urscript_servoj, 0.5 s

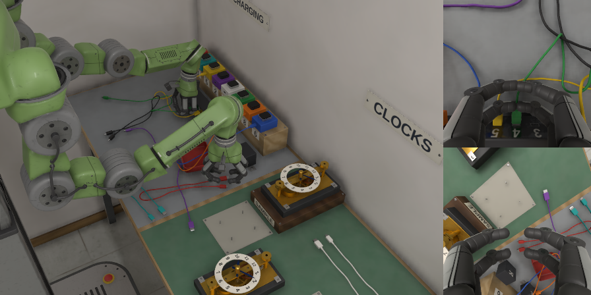R joints 0 -14 73 52 123 145 -23, 501 -197 946, 0 1 -100, -82 57 1, 21, tips 18 -18 131, 18 18 131, -18 18 130, -18 -18 130. L joints 9 46 12 22 141 112 44, 593 287 824, -22 1 -97, 1 100 1, 0, tips 18 4 130, 18 -4 131, -18 -7 129, -18 7 129. Torso joints 754. Base. Camera 16 -1043 1966, 36 64 -68, 87 -49 -1
servoj([0.0056, -0.2389, 1.2679, 0.9129, 2.1461, 2.5269, -0.4004]) # right
rq_move(213) # right
set_thumb([0.018, -0.018, 0.131]) # right
set_index([0.018, 0.018, 0.131]) # right
set_middle([-0.018, 0.018, 0.130]) # right
set_ring([-0.018, -0.018, 0.130]) # right
servoj([0.1519, 0.7955, 0.2101, 0.3764, 2.4609, 1.9548, 0.7706]) # left
rq_move(255) # left
set_thumb([0.018, 0.004, 0.130]) # left
set_index([0.018, -0.004, 0.131]) # left
set_middle([-0.018, -0.007, 0.129]) # left
set_ring([-0.018, 0.007, 0.129]) # left
set_torso([0.754])
set_base([0.000, 0.000, 0.0000])

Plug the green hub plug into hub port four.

servoj([0.0054, -0.2254, 1.2586, 0.9046, 2.1487, 2.5234, -0.3975]) # right
set_middle([-0.018, 0.018, 0.131]) # right
servoj([0.1486, 0.9923, 0.0064, 0.3117, 2.5121, 1.8502, 0.8282]) # left
set_thumb([0.018, -0.019, 0.109]) # left
set_index([0.018, 0.030, 0.096]) # left
set_middle([-0.018, 0.024, 0.100]) # left
set_ring([-0.018, -0.025, 0.100]) # left
set_base([0.000, 0.000, -0.0003])
